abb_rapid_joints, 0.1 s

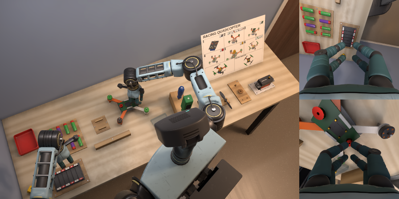R joints 80 41 -100 86 -93 82 -70, 478 -212 69, -15 -6 -99, 44 -90 -1, 4, tips 18 -9 131, 19 11 131, -19 11 131, -19 -10 131. L joints 118 67 -109 114 -77 92 -144, 422 279 270, 0 0 -100, -98 18 0, 16, tips 19 16 131, 19 -16 131, -19 -16 131, -19 16 131. Torso joints 731. Base. Camera -68 323 1477, 31 -36 -88, -72 -69 3
T_ROB_R: MoveAbsJ [80.0,40.6,-99.6,86.3,-93.1,81.9,-69.8], vmax, fine, tool0;
T_ROB_R: g_MoveTo 3.6;
T_ROB_R: Set_thumb [18.0,-8.5,130.9];
T_ROB_R: Set_index [18.6,11.3,131.1];
T_ROB_R: Set_middle [-18.6,10.6,131.2];
T_ROB_R: Set_ring [-18.6,-10.3,131.2];
T_ROB_L: MoveAbsJ [117.8,66.8,-108.6,114.4,-77.3,92.3,-144.1], vmax, fine, tool0;
T_ROB_L: g_MoveTo 16.4;
T_ROB_L: Set_thumb [18.6,16.3,131.4];
T_ROB_L: Set_index [18.6,-16.3,130.7];
T_ROB_L: Set_middle [-18.6,-16.0,131.2];
T_ROB_L: Set_ring [-18.6,15.5,130.9];
Set_torso [731.4];
Set_base [0.0,0.0,0.0];

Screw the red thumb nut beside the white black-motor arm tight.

T_ROB_R: MoveAbsJ [77.7,41.0,-97.5,84.4,-89.8,80.0,-40.0], vmax, fine, tool0;
T_ROB_R: g_MoveTo 6.4;
T_ROB_R: Set_thumb [20.1,-11.6,131.9];
T_ROB_R: Set_index [18.6,10.6,131.3];
T_ROB_R: Set_middle [-18.6,10.5,131.2];
T_ROB_R: Set_ring [-18.6,-10.2,131.3];
T_ROB_L: MoveAbsJ [117.8,66.5,-108.6,114.0,-77.2,92.3,-144.2], vmax, fine, tool0;
T_ROB_L: g_MoveTo 16.6;
T_ROB_L: Set_thumb [18.6,16.2,131.0];
T_ROB_L: Set_index [18.6,-16.4,130.7];
T_ROB_L: Set_middle [-18.6,-16.5,131.2];
T_ROB_L: Set_ring [-18.6,15.8,131.0];
Set_base [0.0,-0.1,0.0];
